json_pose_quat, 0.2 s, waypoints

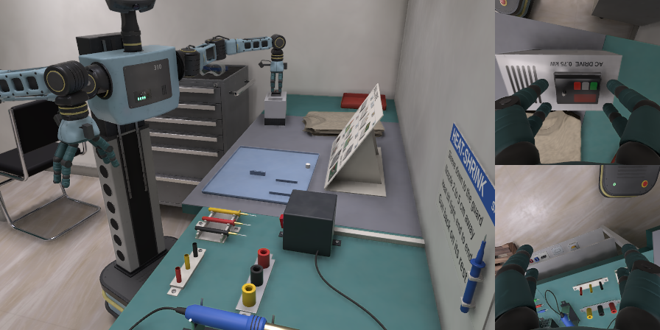R 379 -424 220, 0 0 -100, 0 100 0, 112, tips 19 -66 131, 19 66 131, -19 66 131, -19 -66 131. L 163 746 159, -1 0 -100, -50 87 0, 75, tips 19 45 131, 19 -46 131, -19 -46 131, -19 45 131. Base. Camera 1188 -839 602, -55 72 -42, 80 60 -2
{"right": {"position": [0.379, -0.424, 0.220], "rotation": [0.001, 0.000, -1.000, 0.000], "gripper": 0.112, "thumb": [0.019, -0.066, 0.131], "index": [0.019, 0.066, 0.131], "middle": [-0.019, 0.066, 0.131], "ring": [-0.019, -0.066, 0.131]}, "left": {"position": [0.163, 0.746, 0.159], "rotation": [0.003, 0.259, -0.966, 0.001], "gripper": 0.075, "thumb": [0.019, 0.045, 0.131], "index": [0.019, -0.046, 0.131], "middle": [-0.019, -0.046, 0.131], "ring": [-0.019, 0.045, 0.131]}, "base": [0.000, 0.000, 0.000]}

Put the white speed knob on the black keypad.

{"left": {"position": [0.193, 0.717, 0.186], "rotation": [-0.001, 0.259, -0.966, 0.000], "thumb": [0.019, 0.046, 0.131], "index": [0.019, -0.045, 0.131], "middle": [-0.019, -0.045, 0.131]}}
